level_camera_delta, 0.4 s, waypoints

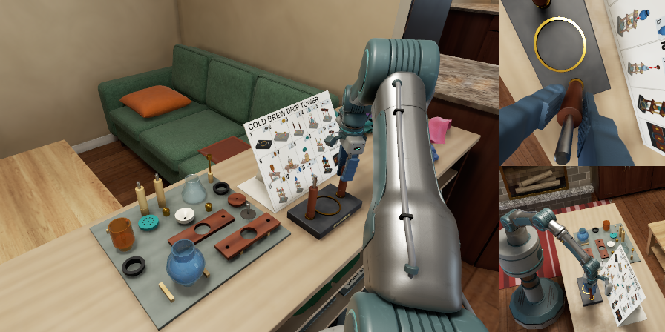R 298 599 845, -1 100 0, -8 0 100, 23. Base. Camera 713, 0 56 83, 100 0 0

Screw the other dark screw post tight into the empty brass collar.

R505501500500541500490 B500500500
